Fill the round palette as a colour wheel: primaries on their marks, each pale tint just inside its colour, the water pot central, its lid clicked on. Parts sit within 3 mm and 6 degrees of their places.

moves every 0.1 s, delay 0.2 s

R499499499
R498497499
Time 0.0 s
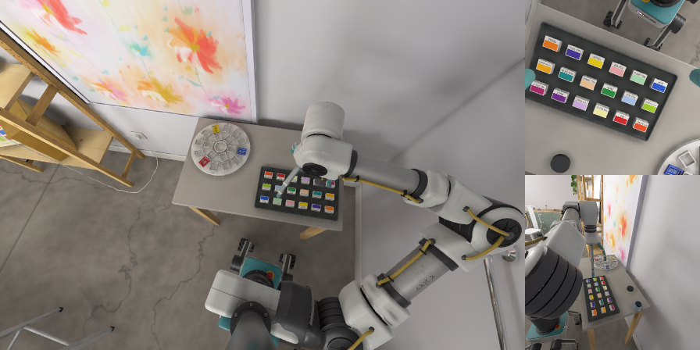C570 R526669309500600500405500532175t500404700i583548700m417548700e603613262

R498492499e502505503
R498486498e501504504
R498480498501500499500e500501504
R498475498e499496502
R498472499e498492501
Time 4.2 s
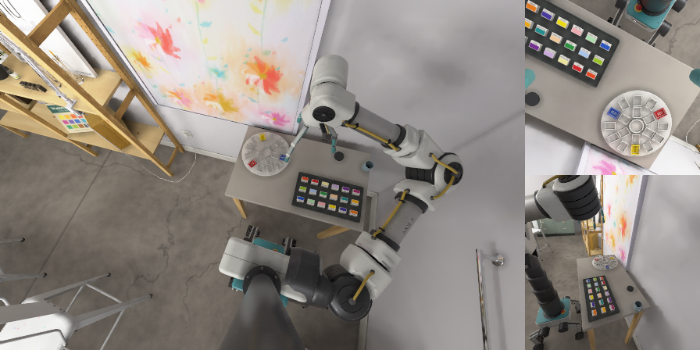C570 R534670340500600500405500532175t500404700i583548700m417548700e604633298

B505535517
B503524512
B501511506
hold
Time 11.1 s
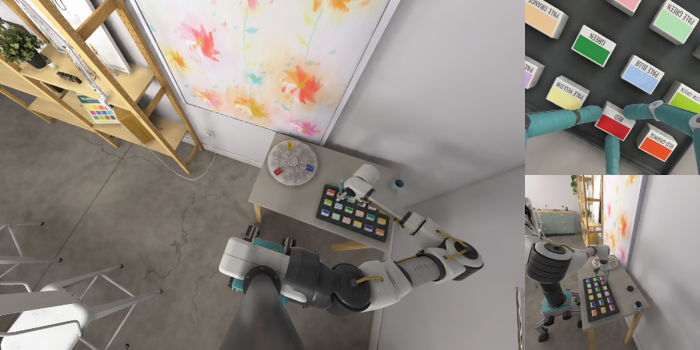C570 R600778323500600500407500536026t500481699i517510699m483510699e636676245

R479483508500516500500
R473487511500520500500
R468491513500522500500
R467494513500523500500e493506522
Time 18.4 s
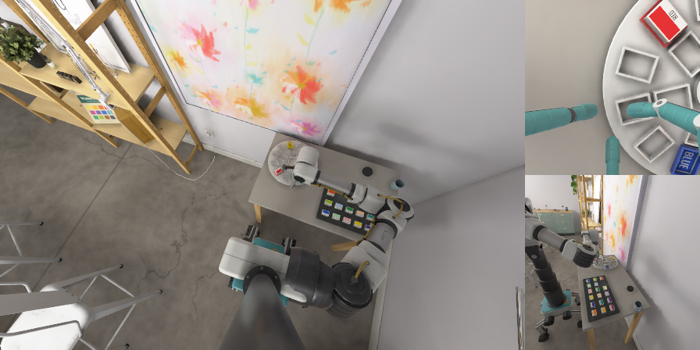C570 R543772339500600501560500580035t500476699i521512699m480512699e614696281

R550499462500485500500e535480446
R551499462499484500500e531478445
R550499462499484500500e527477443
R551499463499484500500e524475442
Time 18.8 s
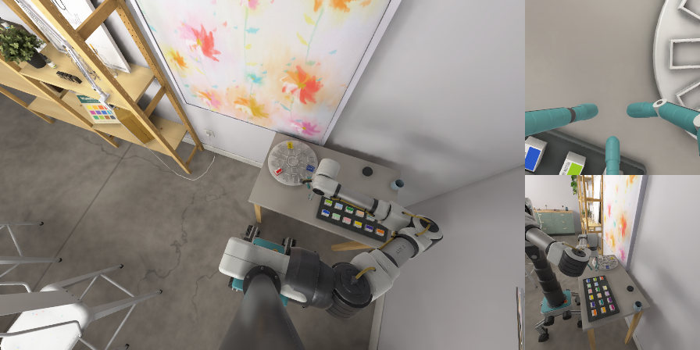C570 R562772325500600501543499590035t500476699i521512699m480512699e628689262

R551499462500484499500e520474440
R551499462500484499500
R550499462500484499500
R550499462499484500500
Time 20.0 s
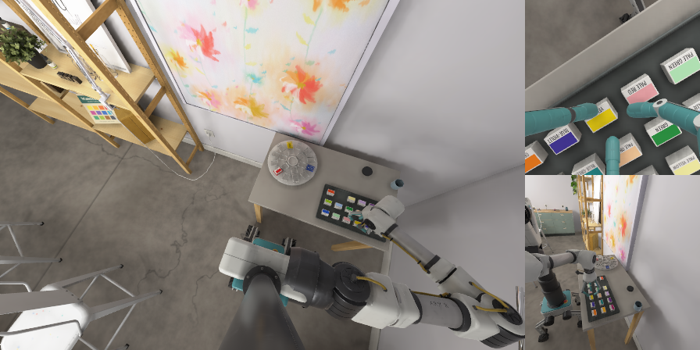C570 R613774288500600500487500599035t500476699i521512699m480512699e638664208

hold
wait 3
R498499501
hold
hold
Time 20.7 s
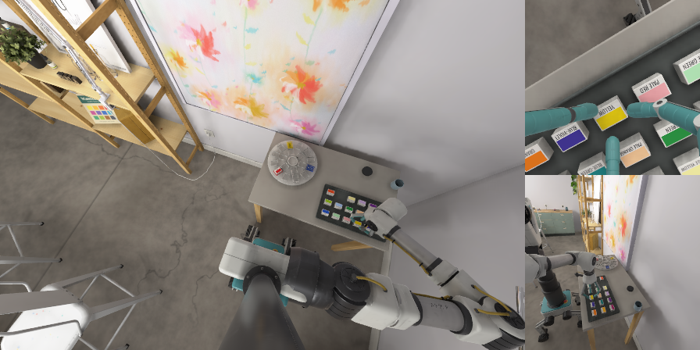C570 R614775287500600500485500599035t500476699i521512699m480512699e638663207

hold
hold
R499502497
R499506496
R499509496
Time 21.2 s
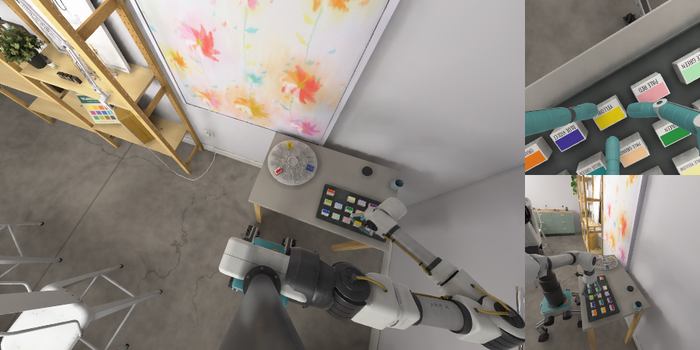C570 R614775288500600500485500599035t500476699i521512699m480512699e638664208

R499509498
R499507499
R499505500
R499503500
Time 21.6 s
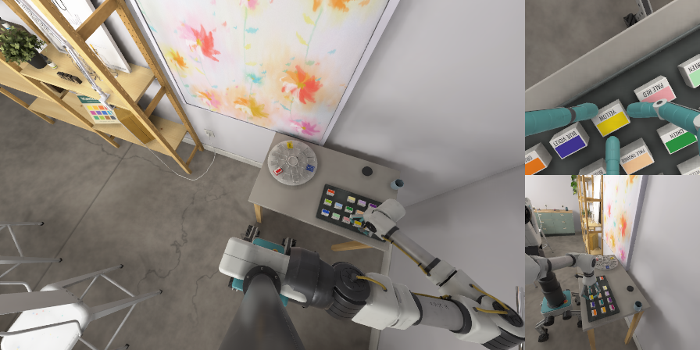C570 R614778287500600500485500599035t500476699i521512699m480512699e638664208

hold
hold
Rt500501500i498499500m502499500
Rt500503500i496498500m504498500
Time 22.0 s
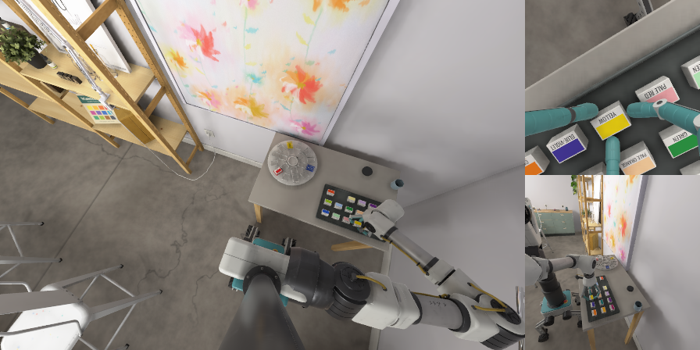C570 R614780287500600500485500599035t500476699i521512699m480512699e638665208

hold
Rt500503500i496498500m503498500
Rt500499501i499499500m500499500
Rt500503499i494496498m506496498
R499497499t500507498i491494497m510494497
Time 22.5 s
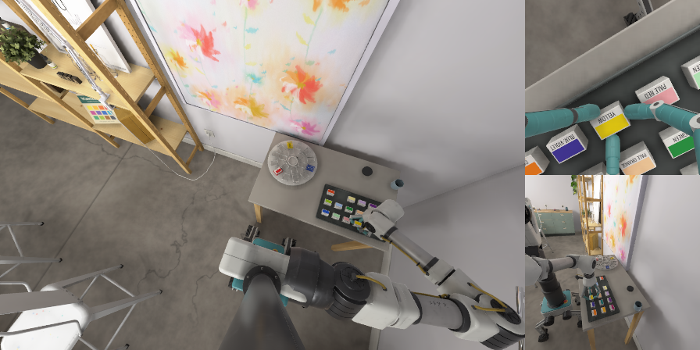C570 R614780287500600500485500599029t500478699i518511700m482511700e638665208

R499490499i491495497
R498482501500499500500t500507498i491495497m510494497
R493478507500495500500
R487477515500489500500t500508498i490495497
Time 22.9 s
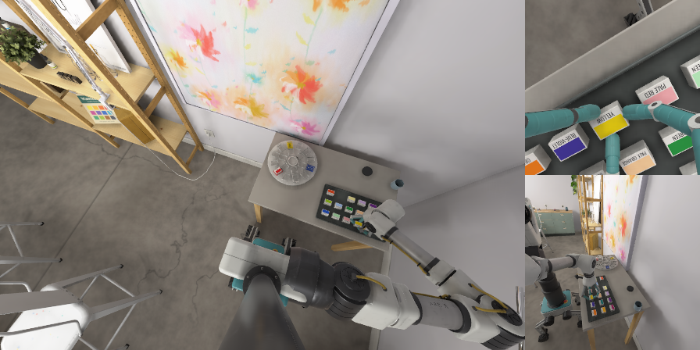C570 R614778287500600500485500599026t500479699i516509699m484510699e638665208

R478482527500484500500
R472486538500480499500m510493497
R468491544499478499500m511493496e503519548
R467495546499477500500i490494497e501518551
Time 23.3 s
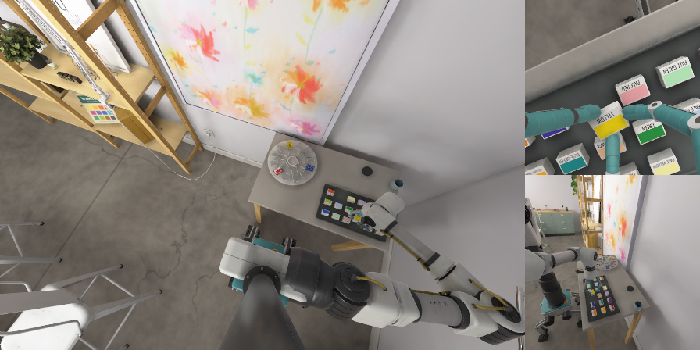C570 R609771294500600501471499596026t500479699i516509699m484510699e638665211

R467497546500477500500t500508498m511492496e498516552
R466498545501477500500i489494496
R465498545501477500500t500509498m512492496
R466498545500477500500
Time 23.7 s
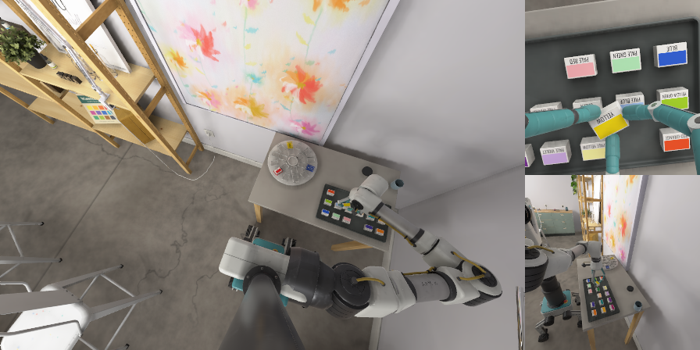C570 R598769310500600500444500583026t500479699i516509699m484509699e639672229

R466498545500477500500i489494496
R466498545501477500500m513492495
R466499545501477500500t500510497i488494496
R466499545501477500500
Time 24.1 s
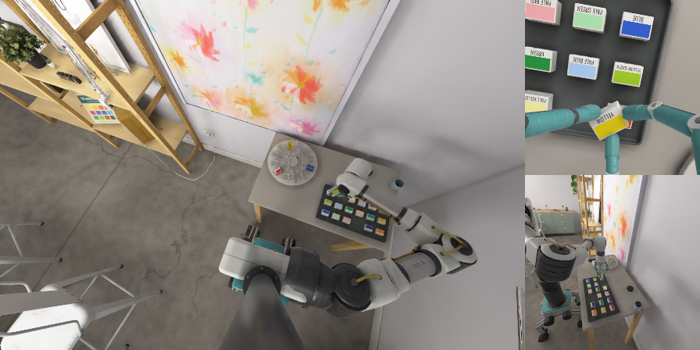C570 R586769327500600500423500563026t500479699i515509699m483509699e635678249

R466499546501477500500
R466499545500477500500e475502547
R466498545500477500500e472500547
R466498545501478499500e470499545
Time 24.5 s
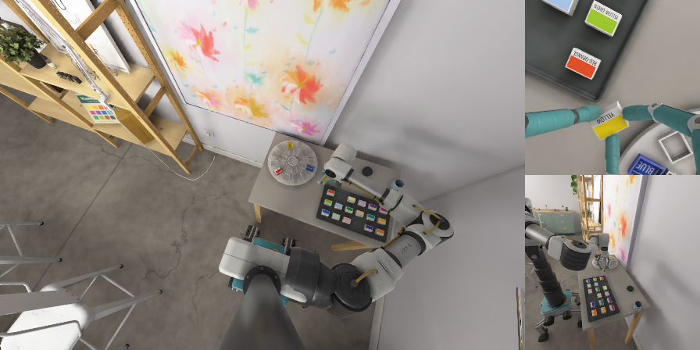C570 R574769343500600500408500538025t500480699i515509699m484509699e628682267

R466499545501478500500
R466499545501477500500
R467499545501477500500
R467498545501477500500
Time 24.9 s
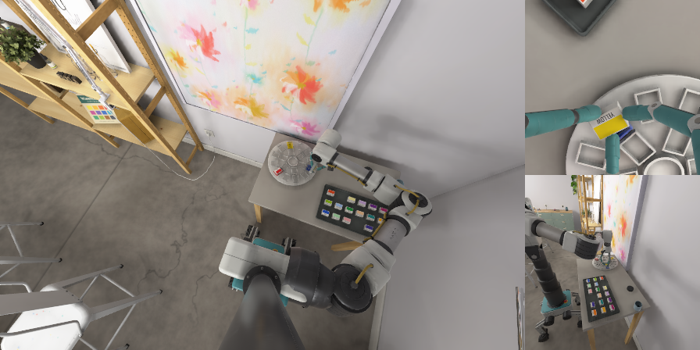C570 R563770360500600500401500510025t500480699i515509699m484509699e617682284

R467498545501477500500
R466499545501477500500
R466500545501477499500
R466500544501477499500
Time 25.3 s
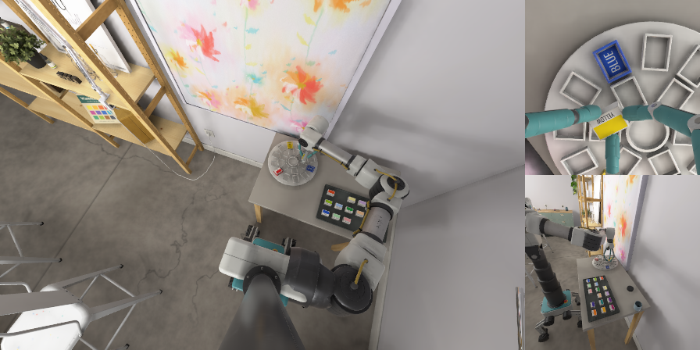C570 R551770377500600500402499481025t500480699i515509699m484509699e602682299

R469501541501478500500i489493496m513491495
R473502536501479500500
R480504526501483500500
R487504516501488499500
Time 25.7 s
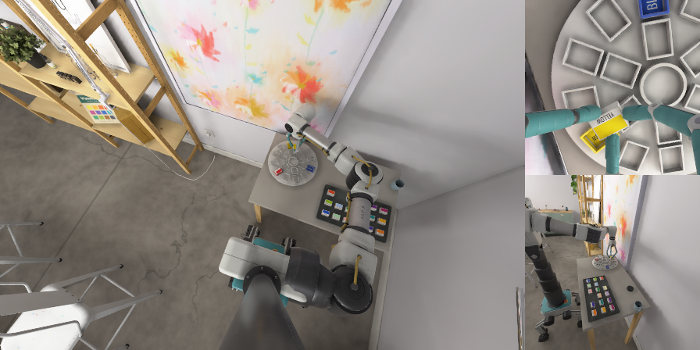C570 R540770393500600499411500454025t500480699i515509699m484509699e584681310

hold
R498500501501498500500
hold
hold
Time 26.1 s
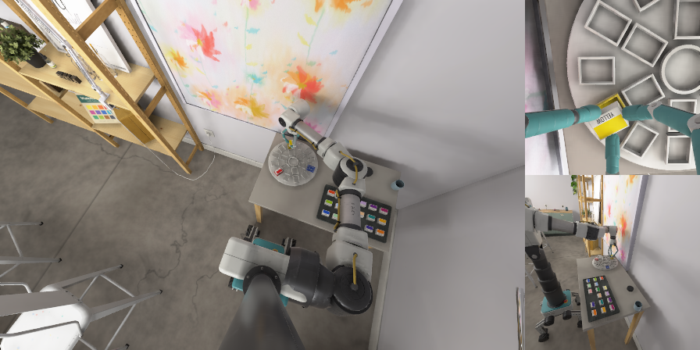C570 R537772398500600500418500442025t500480699i515509699m484509699e572681315

hold
hold
R498504500500499500500
R498509500500498500500
R498511500
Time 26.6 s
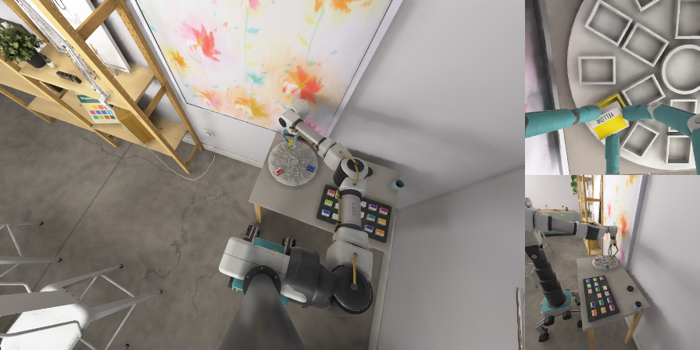C570 R536772398500600500418500442025t500480699i515509699m484509699e573682315

R498510499
R499508499
R499506499e495500502
R499504499t500509498i487493496m512489495
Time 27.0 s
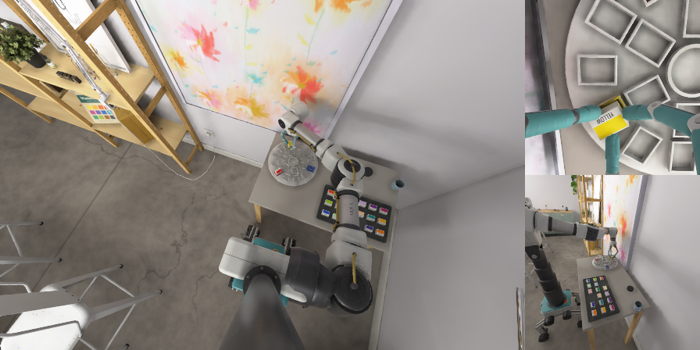C570 R536776399500600500419500441025t500480699i516509699m484509699e571683315

hold
hold
hold
hold
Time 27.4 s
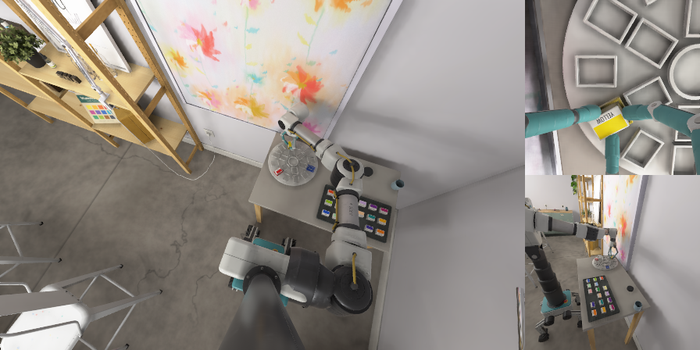C570 R536777399500600500419500441025t500479699i515509699m484509699e570683315

hold
Rt500507498i491495497m509493497
Rt500503499i497498499m503498499
Rt500499500i501500500m499500500
Rt500499500i501501500m499500500
Rt500498500i501501500m499501500
Rt500498500i501501500m499501500
R499497499m499500500
R499490499t500501500
R500483498t500501500i503501500m498501500
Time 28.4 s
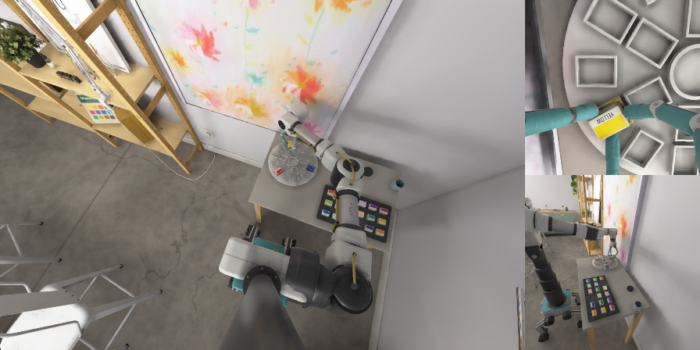C570 R536777399500600500419500441031t500476699i518510699m481511699e570683315

R503484490i503502500
R507490479t500499500
R513495464m499501500
R519497453499499500500
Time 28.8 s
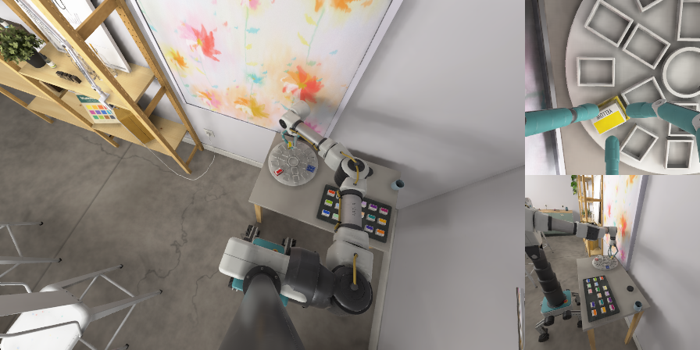C570 R537773397500600501419500441034t500477699i520512699m480511699e574681314

R522498445
R522499442
R522499442e550498466
R522499442499499500500
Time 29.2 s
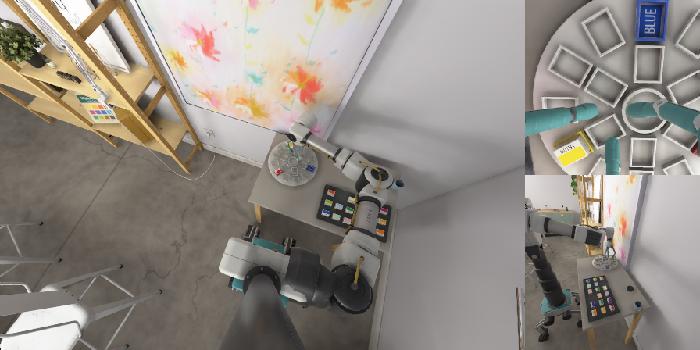C570 R544772380500600500420500440036t500476699i521512699m479512699e592682306

R522498443
R521499442
R522499443
R522500442
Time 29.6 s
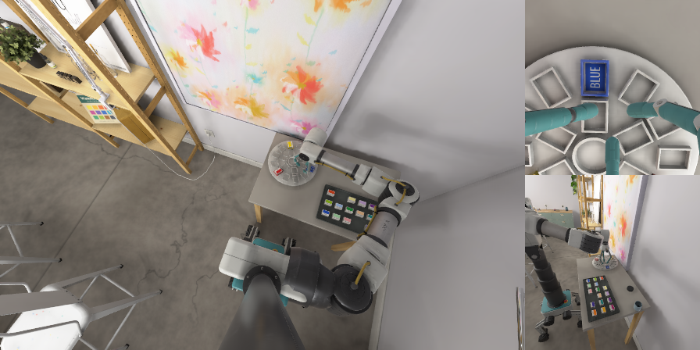C570 R552772360500600501420500440036t500476699i521512699m479512699e609681293

R522499443500499500500
R522499443
R522499443
R522500443e526492451
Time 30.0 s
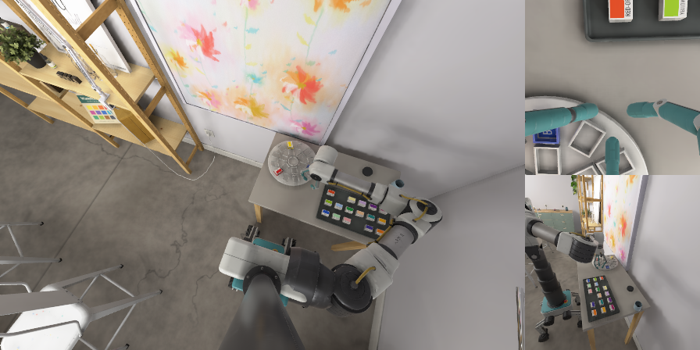C570 R560772339500600501421500439036t500476699i521512699m479512699e622681277

R522500443499499500500
R521501444
R520502447
R517504454
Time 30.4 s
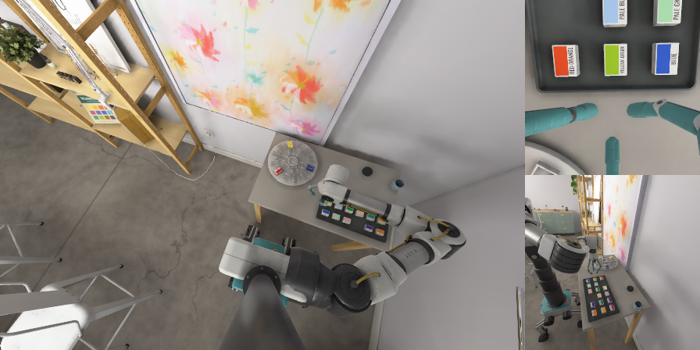C570 R568772318500600501421500438036t500476699i521512699m479512699e632679259

R512505467
R507505479
R503503490
R500501496
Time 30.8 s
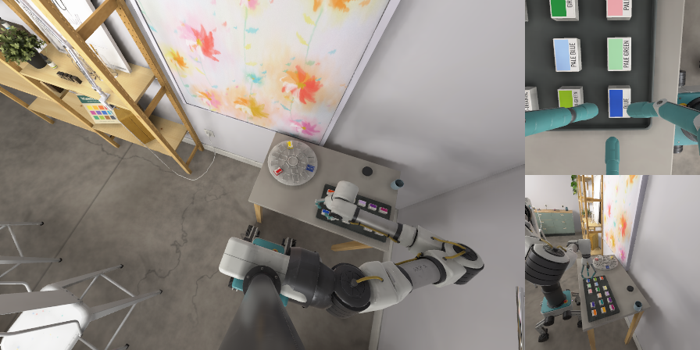C570 R574774304499600501421500438036t500476699i521512699m479512699e637677243

hold
hold
hold
R500503499500499499500
R501506499500498499500
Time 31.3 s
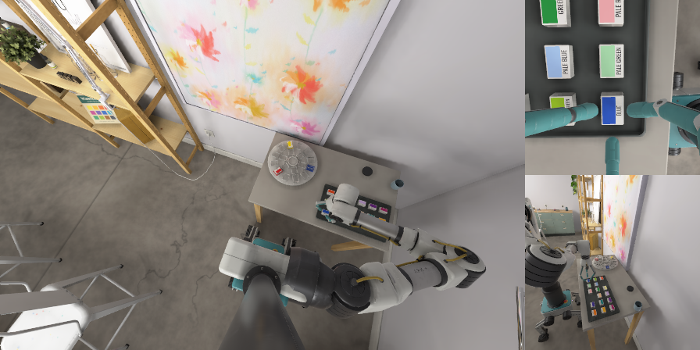C570 R575775302500600500421500438036t500476699i521512699m479512699e637677240

R501509499
R500509499
R499508500
R498505500
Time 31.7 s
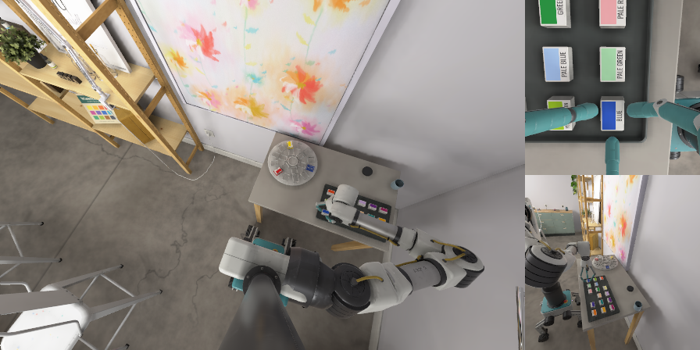C570 R575778301500600500423500437036t500476699i521512699m479512699e637678241

hold
R499501499
R499500499
Rt500504500i496498500m504498500
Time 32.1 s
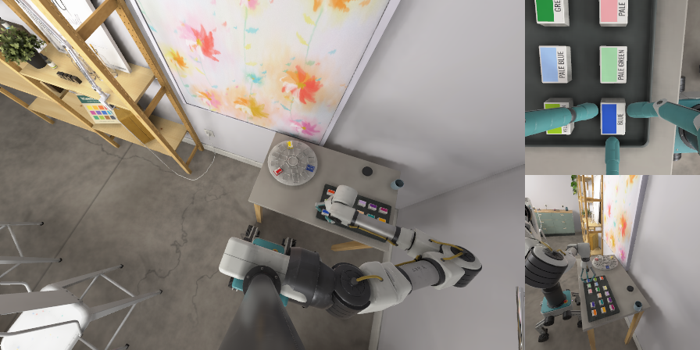C570 R575780302500600500423500437036t500476699i521512699m479512699e637679241

hold
Rt500504500i496498500m504498500
Rt500499500i501500500m504498500
Rt500502500i497498499m503498499
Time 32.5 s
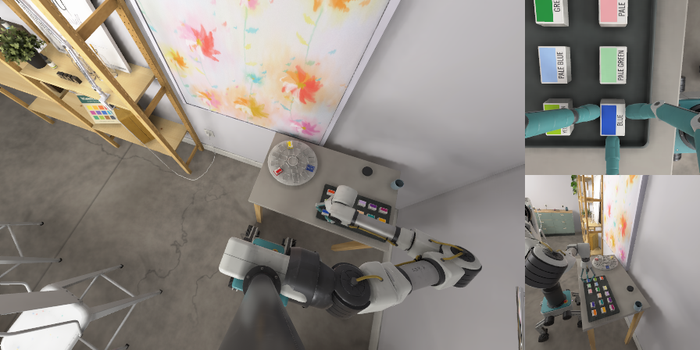C570 R575780302500600500423500437030t500479699i518511699m482511699e637679241

Rt500507498i491494497m508495497
Rt500510497i487492496m511494496
hold
R499494499
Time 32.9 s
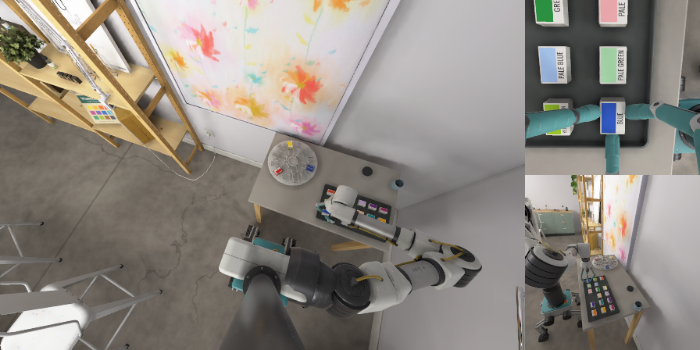C570 R575780302500600500423500437026t500480699i517510699m485509699e637679241

R499486499
R497479505i488492496
R495476515m511494496
R492478530500501500500t500509497e497493524
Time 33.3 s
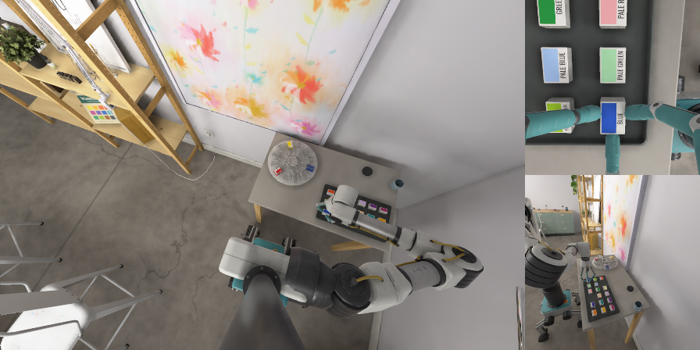C570 R575777301500600500423500437025t500481699i517510699m485509699e637678240

R488484546i488491495e492496540
R485489557500502500500e487500549
R483494562e483502552
R483496563500502500500
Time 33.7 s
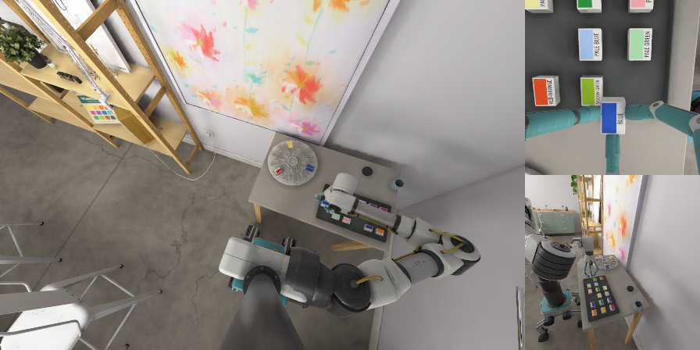C570 R572770314500600500422500437025t500481698i517510699m485509698e636676249

R483498563
R484499563501502500500
R484499562501502500500
R484501559501502500500
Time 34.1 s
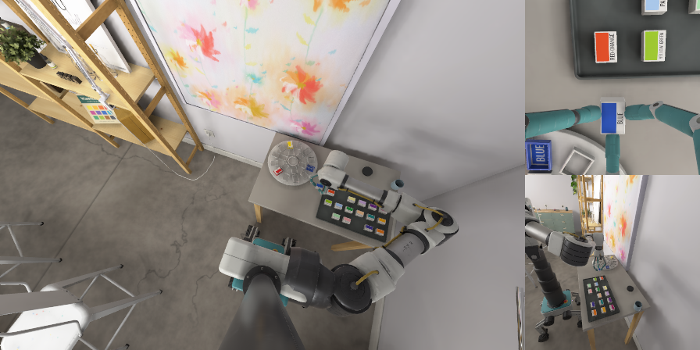C570 R567770337500600499421499439025t500481698i517510699m485509698e628677269

R485502554501502500500
R488503543
R492503529
R496503516
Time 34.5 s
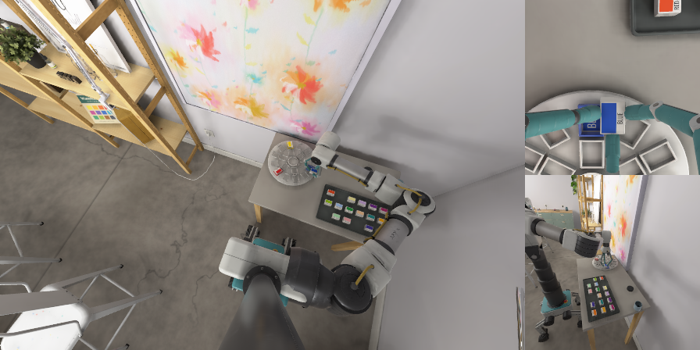C570 R562771358500600499419499441025t500481698i517510699m485509698e618679284

hold
R499500501
hold
hold
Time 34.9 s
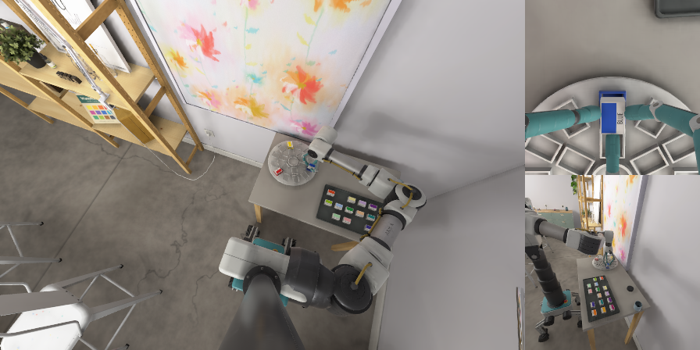C570 R561772364500600500419500441025t500481698i517510699m485509698e613680290

hold
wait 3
R498504499
R498509499e498501502
R498511499e498503501
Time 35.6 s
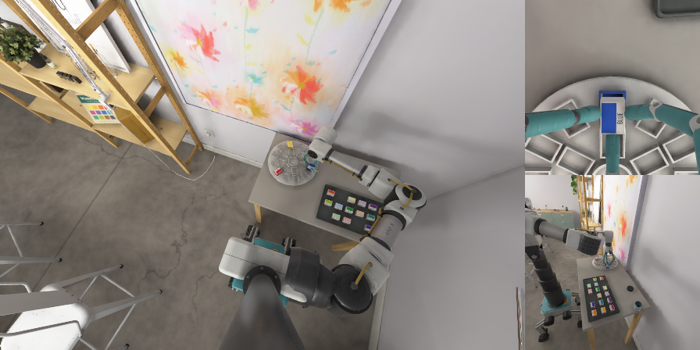C570 R561772364500600500419500441025t500481698i517510699m485509698e613680290

R499509499
R499508499
R499506499
hold
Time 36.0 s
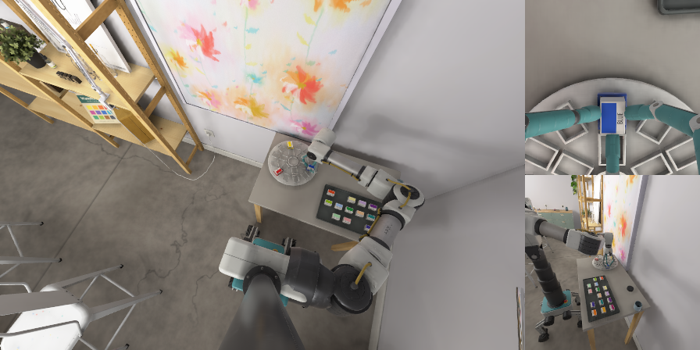C570 R561776363500600500419500441025t500481698i517510699m485509698e612681290

hold
hold
Rt500507499i490493497m508496498
Rt500502499i497498499m503499499
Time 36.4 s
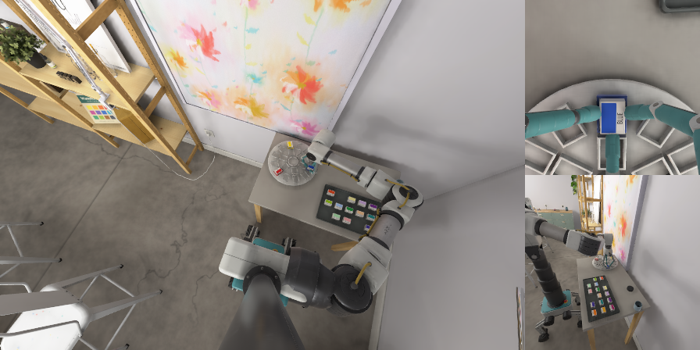C570 R561777363500600500419500441025t500480698i517510699m485509698e612682290

Rt500499500i501500500m499500500
Ri501501500m499501500
Rt500499500i501501500m499501500
Rt500499500m499501500
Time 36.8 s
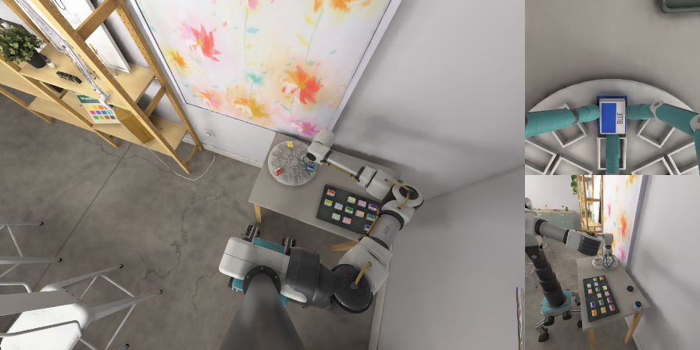C570 R561777363500600500419500441028t500479699i518511699m484509699e612682290

R499498499i501500500
R499491499
R500484498
R505484493
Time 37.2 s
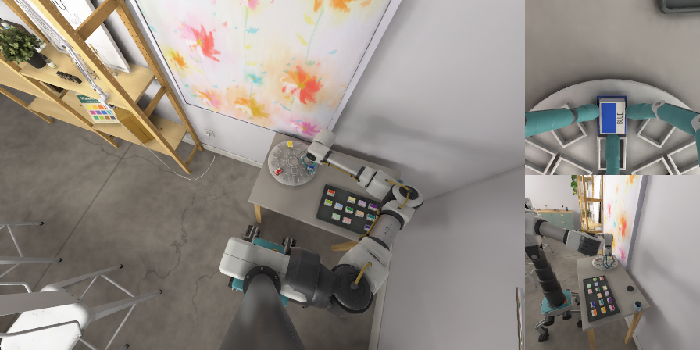C570 R561777363500600500419500441030t500478699i519512699m483510699e612682290

R512489484i501500500m497501500
R524494471t500499500m497502500
R534496461i502501500
R540498455500499500500t500498501m498501501
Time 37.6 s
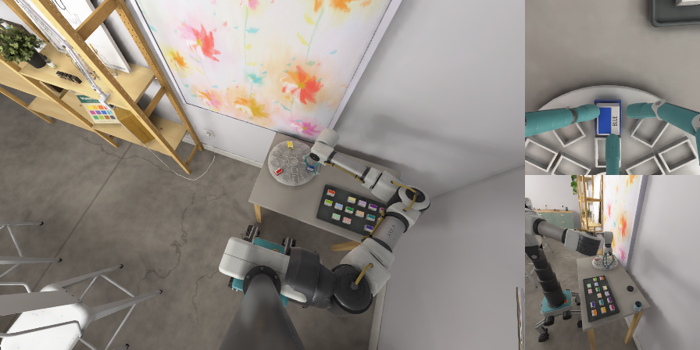C570 R564773360500600500419500441032t500478699i520512699m481511699e615680287

R541499453e532490452
R541499453
R540499454499499500500
R540499453
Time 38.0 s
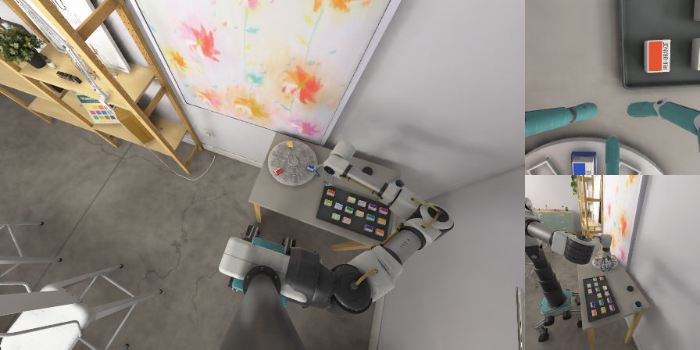C570 R578772344500600501419500441037t500475700i521512699m479512700e627678272

R540499453
R541499454500499499500
R541499454
R541499453
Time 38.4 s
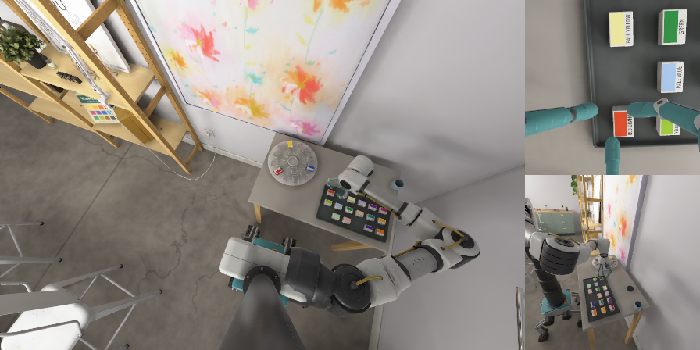C570 R593772328500600500420500440037t500475700i521512699m479512700e635674253

R541499453
R541498453499499500500
R541498454
R540499454
